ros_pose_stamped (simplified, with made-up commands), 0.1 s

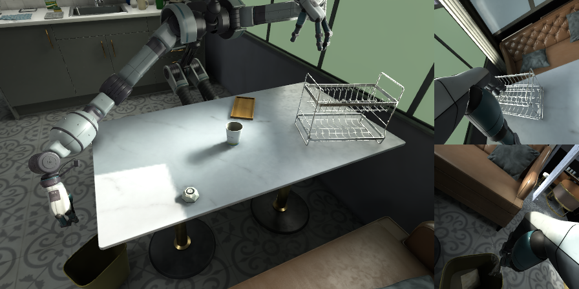R 557 -1011 570, -5 4 -100, 96 -28 -6, 0, tips 21 47 154, 31 63 155, 6 59 154. L 757 52 1118, 0 0 -100, -100 0 0, 119, tips 22 14 152, 30 -130 154, 6 -130 154. Camera 1385 -940 1436, -61 49 -62, 62 78 1
right_pose: {position: {x: 0.5571, y: -1.0106, z: 0.5698}, orientation: {x: -0.800, y: -0.599, z: 0.009, w: 0.033}}
right_gripper: {position: 0.0000}
right_thumb: {thumb_x: 0.0208, thumb_y: 0.0472, thumb_z: 0.1544}
right_index: {index_x: 0.0306, index_y: 0.0628, index_z: 0.1550}
right_middle: {middle_x: 0.0055, middle_y: 0.0593, middle_z: 0.1538}
left_pose: {position: {x: 0.7567, y: 0.0522, z: 1.1184}, orientation: {x: 0.707, y: -0.707, z: 0.000, w: 0.000}}
left_gripper: {position: 0.1190}
left_thumb: {thumb_x: 0.0215, thumb_y: 0.0136, thumb_z: 0.1519}
left_index: {index_x: 0.0299, index_y: -0.1296, index_z: 0.1536}
left_middle: {middle_x: 0.0058, middle_y: -0.1302, middle_z: 0.1545}

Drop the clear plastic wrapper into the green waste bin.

right_pose: {position: {x: 0.5572, y: -1.0105, z: 0.5699}, orientation: {x: -0.800, y: -0.599, z: 0.009, w: 0.033}}
right_gripper: {position: 0.0103}
right_thumb: {thumb_x: 0.0214, thumb_y: 0.0372, thumb_z: 0.1524}
right_index: {index_x: 0.0298, index_y: 0.0793, index_z: 0.1555}
right_middle: {middle_x: 0.0056, middle_y: 0.0805, middle_z: 0.1552}
left_pose: {position: {x: 0.7567, y: 0.0524, z: 1.1184}, orientation: {x: 0.707, y: -0.707, z: 0.000, w: 0.000}}
